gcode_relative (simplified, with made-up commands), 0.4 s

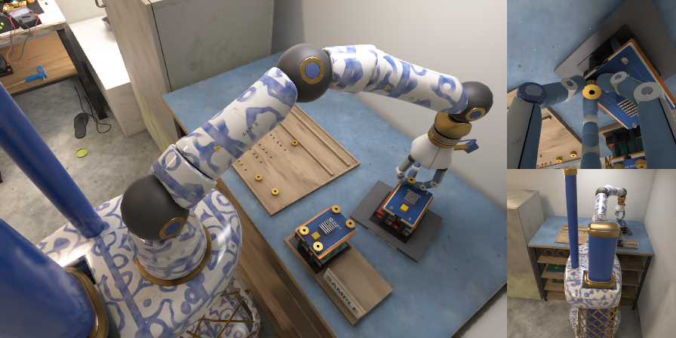R 623 -196 961, -1 1 -100, -87 -49 0, 16, tips 0 -16 146, 15 7 146, -14 7 146. Base. Camera 16 -317 1597, 38 48 -79, 79 -61 2

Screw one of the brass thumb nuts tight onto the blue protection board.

G91 G1 X0.1 Y-1.3 Z-0.3 A-0.3 B0.1 C-13.6 S19.9
M100 (thumb) 1.0 -9.2 3.3
M100 (index) 10.3 2.3 3.5
M100 (middle) -10.1 7.5 5.2
